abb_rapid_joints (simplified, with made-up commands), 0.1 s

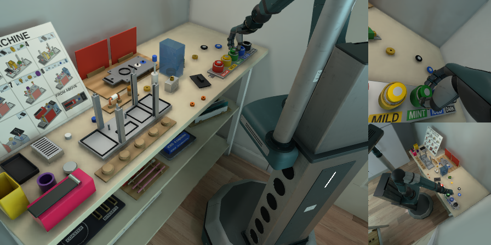R joints -2 7 130 5 0, 524 30 900, 1 0 -100, 100 3 1, 30, tips 15 23 124, 24 68 125, 6 69 125. Torso joints 525. Base. Camera -496 670 1471, 69 -29 -66, -33 -94 7
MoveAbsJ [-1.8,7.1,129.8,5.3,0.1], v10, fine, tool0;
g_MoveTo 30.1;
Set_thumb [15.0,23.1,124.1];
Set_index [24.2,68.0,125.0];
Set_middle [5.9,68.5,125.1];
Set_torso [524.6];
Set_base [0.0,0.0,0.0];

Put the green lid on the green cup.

MoveAbsJ [-1.8,7.9,130.1,4.3,0.1], v40, fine, tool0;
g_MoveTo 15.6;
Set_thumb [15.9,32.1,123.1];
Set_index [23.2,64.9,125.0];
Set_middle [5.9,62.9,123.3];
